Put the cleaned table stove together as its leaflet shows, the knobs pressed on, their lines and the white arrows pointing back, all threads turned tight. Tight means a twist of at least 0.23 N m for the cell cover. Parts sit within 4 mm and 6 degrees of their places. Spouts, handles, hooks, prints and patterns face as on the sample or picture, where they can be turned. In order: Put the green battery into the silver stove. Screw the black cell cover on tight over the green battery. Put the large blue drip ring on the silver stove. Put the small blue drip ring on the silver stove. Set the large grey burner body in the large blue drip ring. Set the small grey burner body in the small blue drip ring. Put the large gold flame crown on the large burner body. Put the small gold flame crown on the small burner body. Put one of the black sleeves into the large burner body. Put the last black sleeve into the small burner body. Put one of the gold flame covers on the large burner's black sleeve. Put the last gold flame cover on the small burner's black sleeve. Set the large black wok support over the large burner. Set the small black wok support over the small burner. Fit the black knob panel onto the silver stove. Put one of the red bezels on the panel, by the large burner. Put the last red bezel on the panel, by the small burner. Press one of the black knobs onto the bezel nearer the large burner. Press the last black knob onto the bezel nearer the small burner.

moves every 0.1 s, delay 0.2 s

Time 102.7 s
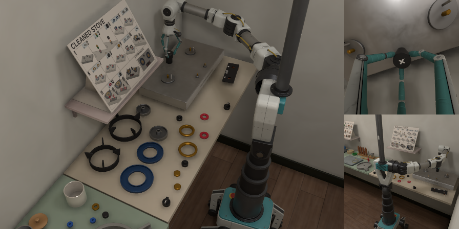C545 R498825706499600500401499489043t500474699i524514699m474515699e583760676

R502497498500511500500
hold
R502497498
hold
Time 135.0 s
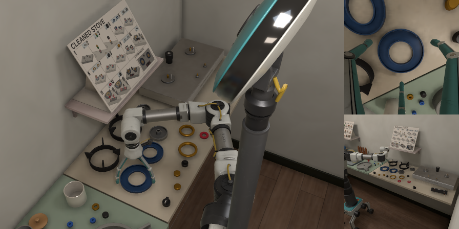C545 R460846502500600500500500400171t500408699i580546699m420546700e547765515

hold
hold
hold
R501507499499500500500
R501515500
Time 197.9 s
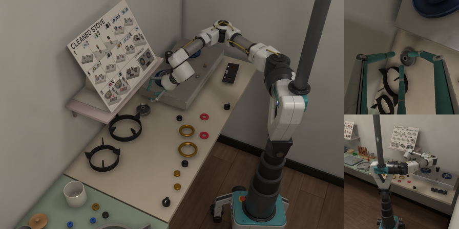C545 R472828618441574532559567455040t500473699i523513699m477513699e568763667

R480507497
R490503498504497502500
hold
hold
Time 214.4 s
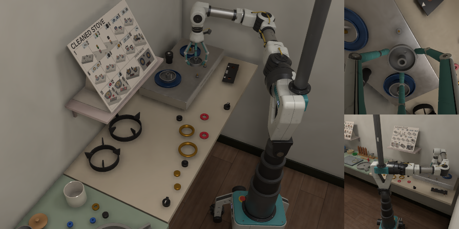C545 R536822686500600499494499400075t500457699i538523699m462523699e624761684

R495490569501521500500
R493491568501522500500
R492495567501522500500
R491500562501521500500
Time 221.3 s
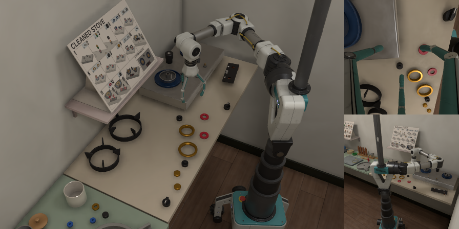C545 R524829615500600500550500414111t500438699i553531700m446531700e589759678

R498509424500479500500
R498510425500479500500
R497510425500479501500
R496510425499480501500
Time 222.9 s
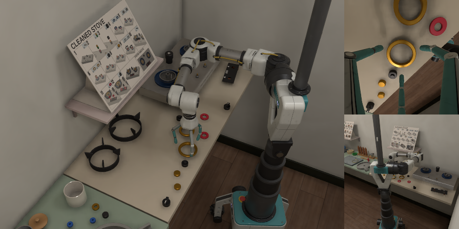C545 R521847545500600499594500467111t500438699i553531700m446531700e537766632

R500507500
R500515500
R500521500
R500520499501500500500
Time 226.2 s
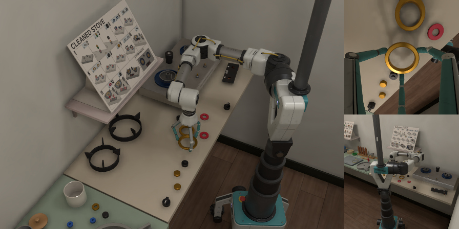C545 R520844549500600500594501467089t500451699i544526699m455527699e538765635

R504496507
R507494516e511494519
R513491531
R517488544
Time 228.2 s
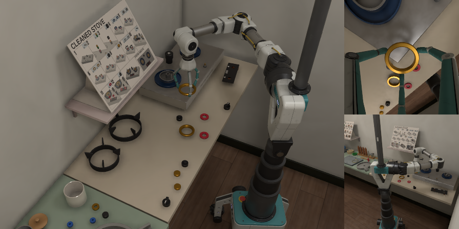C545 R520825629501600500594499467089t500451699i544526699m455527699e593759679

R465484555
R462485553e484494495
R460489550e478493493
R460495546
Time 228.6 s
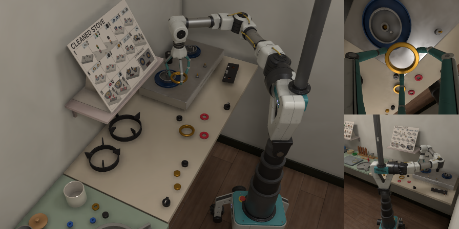C545 R509821648501600499594499467089t500451699i544526699m455527699e592758679

R469505535
R480511522
R491511510t500516499m522484498
hold
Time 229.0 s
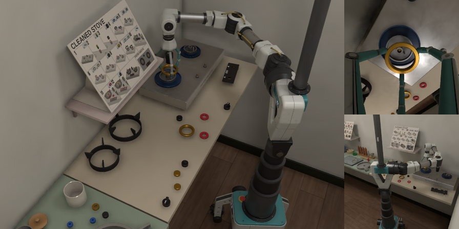C545 R497821663501600499594499467089t500451699i544526699m455527699e585757676

hold
hold
hold
hold
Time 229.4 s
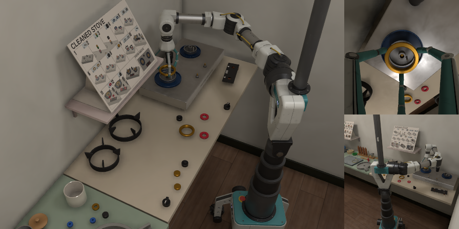C545 R495823665501600500594500467089t500450699i543526699m454526700e583757675

R502500499
R503502498499500501500
R503504498
R502504498t500518498i480487497m523486497
R501506499
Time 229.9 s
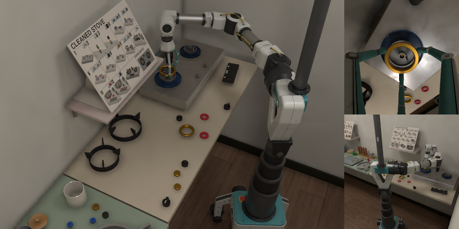C545 R495824664500600500594500467089t500450699i543526699m454526700e584758676

R501508499
R501511499
R502512499
R501511499
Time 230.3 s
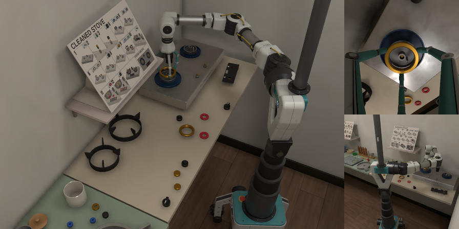C545 R495827664500600499594500467089t500450699i544526699m454526700e584758676

R501509499
hold
hold
hold
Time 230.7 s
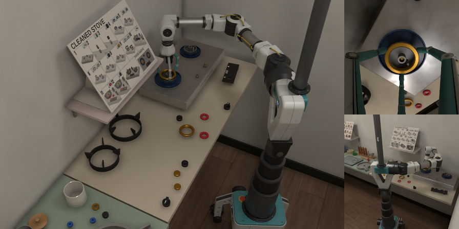C545 R495831664500600499594500467089t500450699i544526699m454526700e585760676

hold
R501499498t500509499i490493499m511493499
Rt500499500i500500501m500500501
Ri501500500m499500500
R501499499t500499500i501501500m499501500
Rt500498500i501501500m499501500
Rt500498500i502501500m498501500
Rt500491500i507504500m493504500
Ri507504500
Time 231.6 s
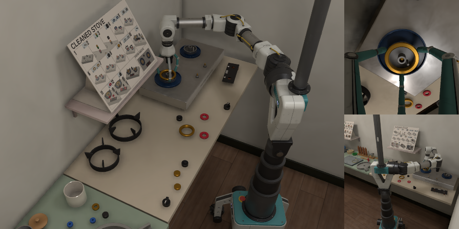C545 R495831664500600499594500467095t500447699i546527700m452528700e584760676

Rm497502500
hold
R501497499t500499501
R501495499
R501492499
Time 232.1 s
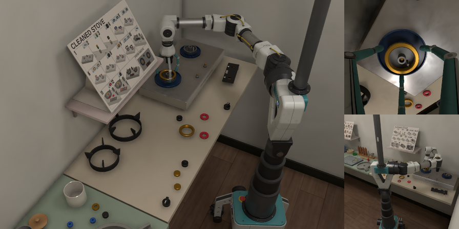C545 R495831664500600499594500467110t500439699i553531700m446531700e585760676

R501489498
R502489498
hold
hold
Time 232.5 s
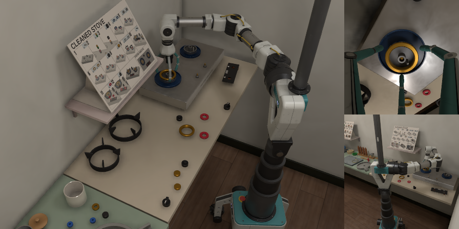C545 R495829664500600499594500467111t500438700i553531700m446531700e585760676

hold
hold
R501490499t500502500i498499500m501499500
R503482497t500504500i496497500m503498500
R512476486
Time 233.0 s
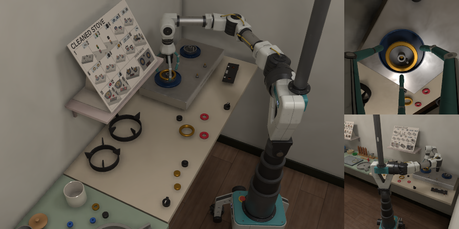C545 R496828664500600499594500467111t500438700i553531700m446531700e585759676

R523476473t500504500i497498500m503498500
R533484460t500504500m503498500
R539494451i496498500m504498500
R540503445500500499500t500511499i484491499m515492499
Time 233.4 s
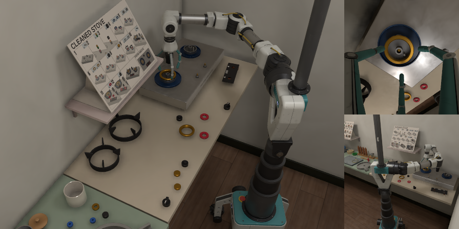C545 R500822660499600499594500467101t500443700i549528700m450529700e587758677

R538508442t500502500i497498500m502499500
R534511439500500499500t500497500i505503500m496502500e505501502
R530512438t500494500m493504500e499500500
R526513436
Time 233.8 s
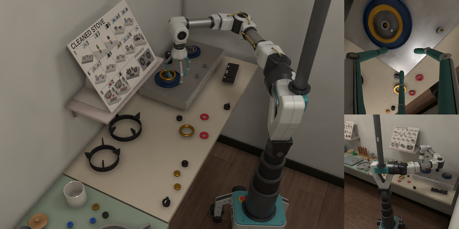C545 R512822643499600500594501467086t500449700i541524700m457525700e593759679

R522514435
R518515433
R514515433
R509515432
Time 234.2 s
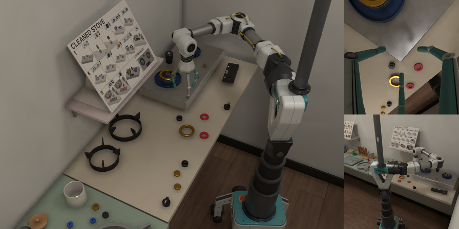C545 R520827622500600500594501467097t500445699i547527700m453528700e590759678

R505515432e457502479
R501516432
R497518434500500500500
R495524438
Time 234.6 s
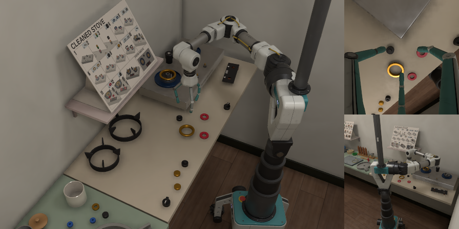C545 R523833601500600500594500467097t500445699i547527700m453528700e577760672

R493529445
R495530461
R497527477
R500518490
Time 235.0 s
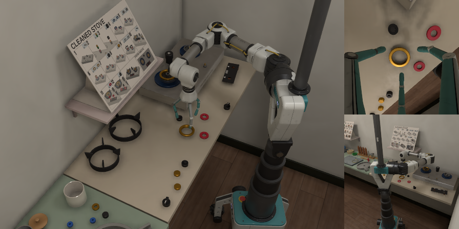C545 R521841581500600501594500467097t500445699i547527700m453528700e560762661

hold
R501503499
hold
hold
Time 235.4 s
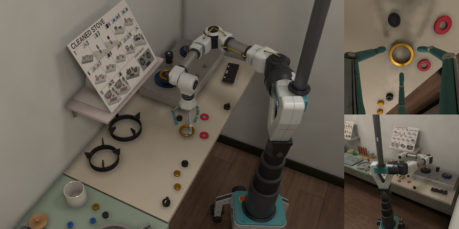C545 R520847577500600500594500467097t500445699i547527700m453528700e556766657

R501499499
R501503499
R501511498
R501517499
R501519499e501506500
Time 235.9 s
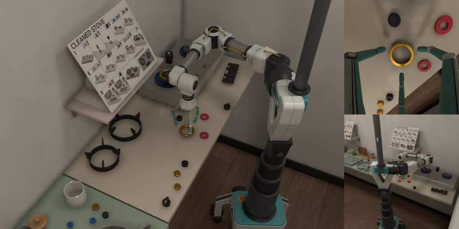C545 R520848577500600500594500467097t500445699i547527700m453528700e556766657

R501515499
R501509498
hold
R501501499
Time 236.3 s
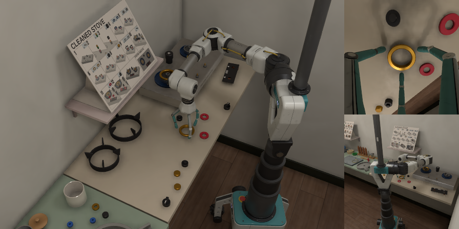C545 R520853577500600500594500467097t500445699i547527700m453528700e556768657

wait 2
Rt500503500i498499500m502499500
Rt500505500i496497500m504498500
Rt500505500m504497500
Rt500505500i496498500m504497500
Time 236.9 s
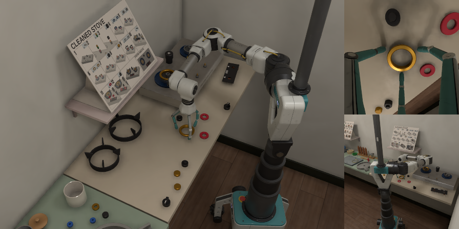C545 R520854577500600500594500467096t500446699i547527700m453527700e556768657

Rt500505500i496498500m504497500
Rt500505500i496498500m504498500
Rt500505500i496498500m505498500
Rt500505500i496498500m504498500
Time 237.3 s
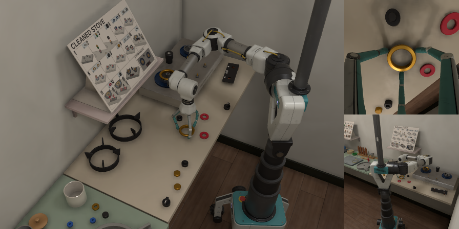C545 R520854577500600500594500467083t500453699i542524700m458524700e556768657

Rt500501500i498499500m502499500
Rt500507499i490494499m510494499
Rt500514498i482489497m518489497
Rt500518497i477486495m523487495
R501497499
R501489499
R501480499t500516497
R501472499
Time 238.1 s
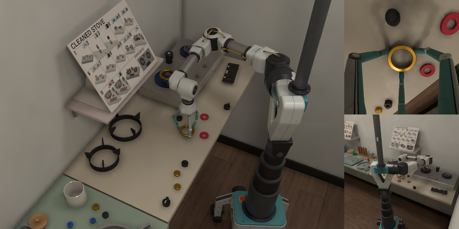C545 R520854577500600500594500467075t500457699i539522699m462522700e556768657

R501470499
R501477498
R501486499
R501494499
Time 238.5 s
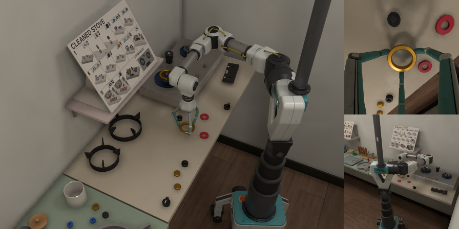C545 R520847577500600500594500467075t500458699i539522699m462522700e556765657

hold
hold
R501494506
R502489516
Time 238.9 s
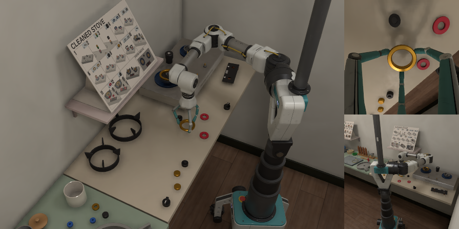C545 R520844577500600500594500467075t500458699i539522699m462522700e556764658

R503482531
R505476545i477488495
R505473556
R506473562e552489533
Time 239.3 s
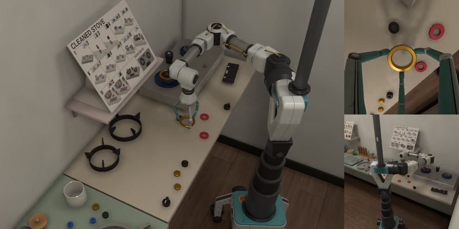C545 R521841584500600500594500467075t500458699i539523699m462522700e560763661

R506477566
R506481567
R506486568
R506488569
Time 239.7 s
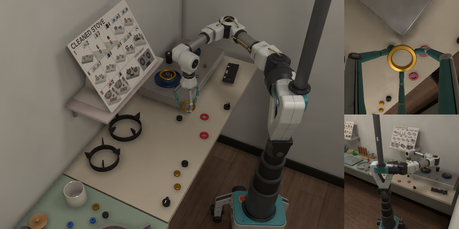C545 R522833604500600500594500467075t500458699i538523699m462522700e576760672

R506489570
R506489570
R506489570
R506489569
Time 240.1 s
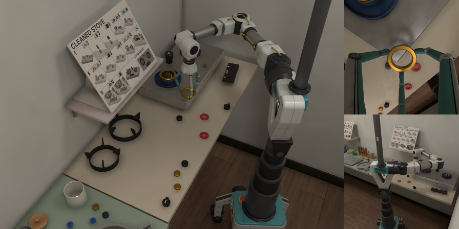C545 R523830627500600500594500467075t500458699i538523699m462522700e593760679

R507489570
R507489570
R506489570
R506489570
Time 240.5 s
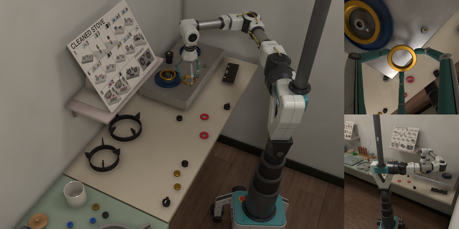C545 R525827650500600500594500467075t500458699i538523699m462522700e606760682

R506489569
R506489569
R506489569
R506489570501500499500
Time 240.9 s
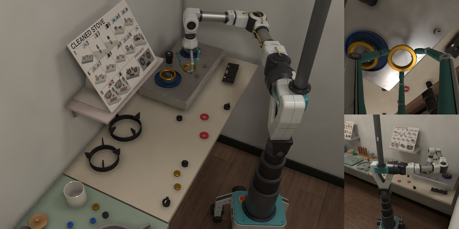C545 R526824674500600500594500467075t500458699i538523699m462522700e614760683

R507489569
R506489569
R506489569
R507490569
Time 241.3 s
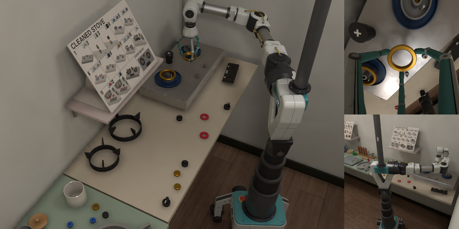C545 R527821697501600500594499467075t500458699i538523699m462522700e615760683

R506494568
R506500563t500515498m523488495
R505508548
R504514530
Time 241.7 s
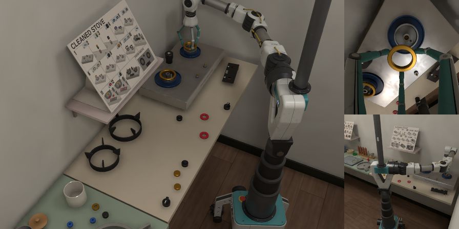C545 R529819720501600499594499467075t500458699i538523699m462522700e610759683

R503512515
hold
hold
R501499498
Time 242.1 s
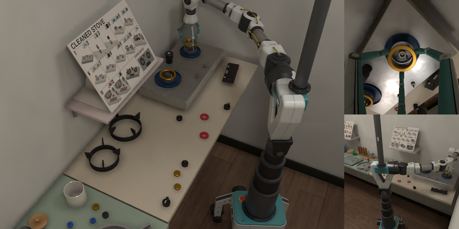C545 R530823731501600500594499467075t500458699i539523699m462522700e605759682

Re497497500
hold
hold
hold
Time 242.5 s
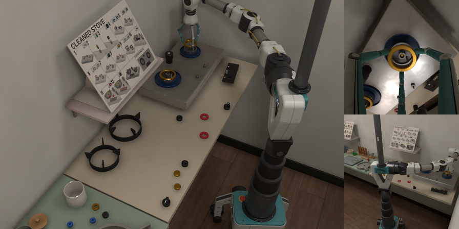C545 R530823731501600500594499467075t500458699i539523699m462522700e605759682

hold
hold
R502500498
R503502498499500501500
R503503498
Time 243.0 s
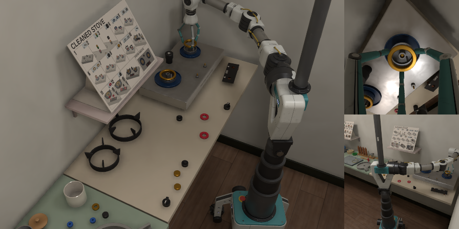C545 R530823731501600500594499467075t500458699i539523699m462522700e605759682

R502504498
R501506498500500500500
R501508498
R501510498
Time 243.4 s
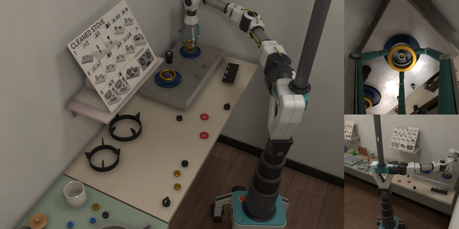C545 R530825731500600499594499467075t500458699i539523699m462522700e606759682

R501511498
R501511498m523489495
R501509498
hold
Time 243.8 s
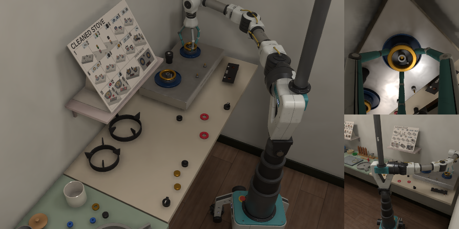C545 R530829731501600500594499467075t500458699i539523699m462522700e606760682

hold
hold
hold
hold
R501499499t500507499i488494498m512494498
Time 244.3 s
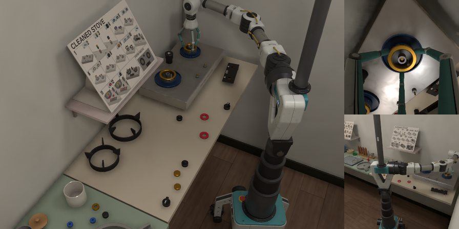C545 R530831731501600500594499467076t500457699i539523699m461523700e606760682

Rt500499500i500500501m500500501
Ri501500500m499500500
Rt500499500i501501500m499501500
Rt500498500i501501500m499501500
Rt500497500i502501500m498501500
Rt500491501i507503500m493503500
Rt500491501i506503500
Rt500494500
hold
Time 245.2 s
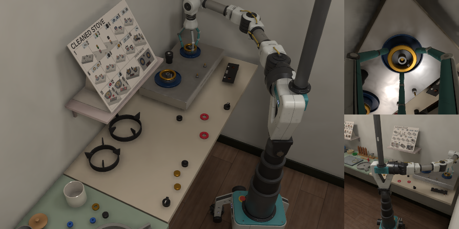C545 R530831731501600500594499467086t500451699i544526700m457525700e606761682

R502497498
R502494498
R501491498
R501489498
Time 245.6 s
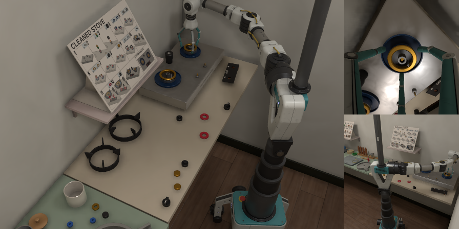C545 R530831731501600500594499467096t500445699i547527700m453527700e606760682

R501489498
hold
hold
hold
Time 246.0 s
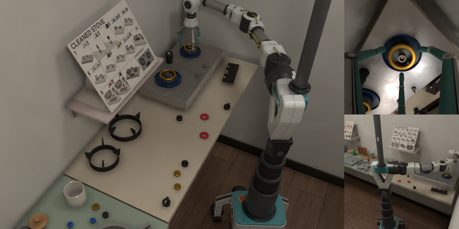C545 R530828731501600500594499467096t500445699i547527700m453527700e606760682

hold
R501489498t500506501i495497500m504497500
R501480494t500512501i491494500m509495500
R499474478t500512500i490494500m510494500
R498474459t500512500i490494500m510494500
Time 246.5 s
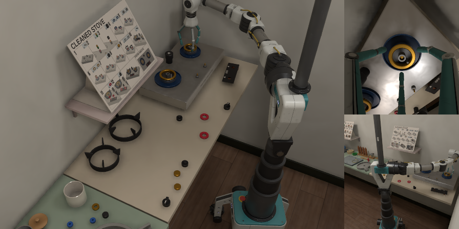C545 R530827731501600500594499467089t500449700i544526700m455526700e606760682

R497482442500500501500t500512500i489494500m511494500
R498491432t500511500i489494500m511494500
R501499427t500505499i494497499m506496499
R503503425500500500500t500514496i483490495m517490495
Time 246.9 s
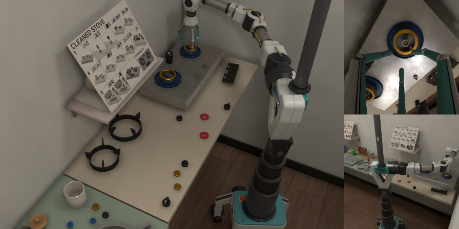C545 R529820719500600500594500467056t500467700i530517700m469518700e610759683

R504505424t500503499i496498499m504498499
R505505423t500508499i490494498m511494498
R506506424499500501500t500494502i507504502m493504502
R505505424i507504502m493504502
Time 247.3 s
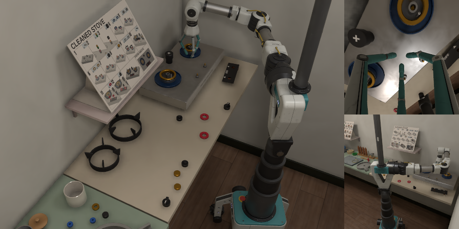C545 R529821695500600501594501467032t500476698i519511697m481511698e617760684

R505505425
R504505425
R502505425
R499505425
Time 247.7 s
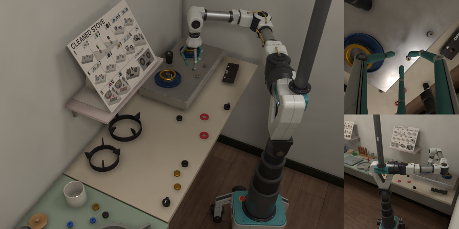C545 R531823671499600501594502467044t500472699i525514699m476514699e619760684

R496505425500500500500
R493506425
R489506426500500501500
R485505427
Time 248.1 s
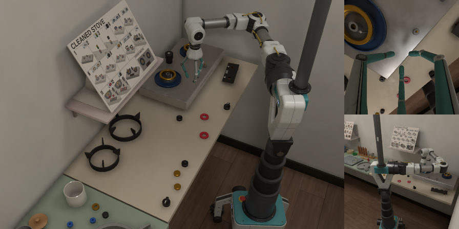C545 R530825647498600502594502467044t500472699i525514699m475514699e613760683

R479505429e445492487
R474506431
R469507434e438487477
R467512438
